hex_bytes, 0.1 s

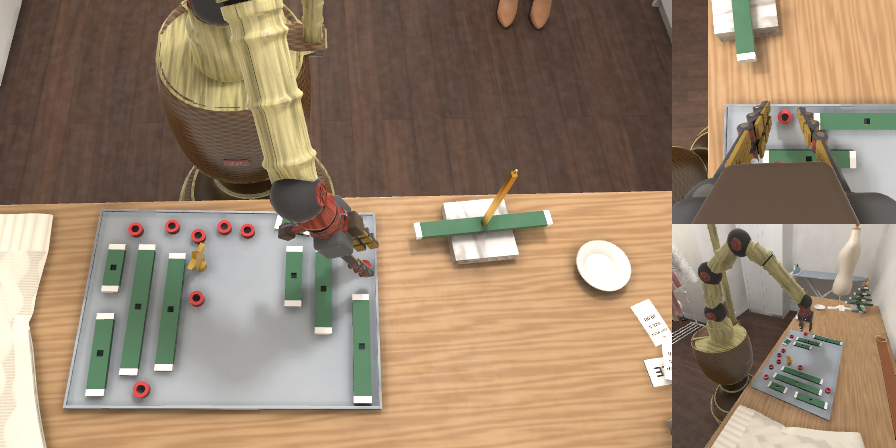R 93 1013 414, 44 90 2, 4 0 -100, 43. Base. Camera 1080, 3 90 43, 100 -4 0

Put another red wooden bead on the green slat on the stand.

7D3806851800800800AC6800800800
